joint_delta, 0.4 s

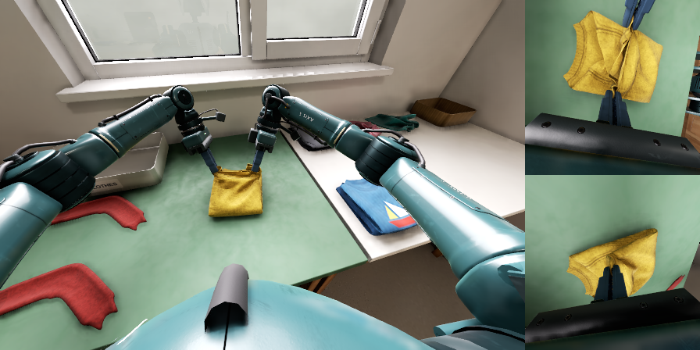R joints 77 15 -66 59 -87 99 -40, 536 -48 75, -25 33 -91, -96 5 29, 3. L joints 81 16 -73 52 99 -100 -53, 547 81 77, -30 -29 -91, -95 5 29, 3. Torso joints 282. Base. Head -8 43. Camera 112 -12 436, 73 -10 -68, -14 -99 0

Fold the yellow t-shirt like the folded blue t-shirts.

R509437485338485487399497 L506401487282473502382503
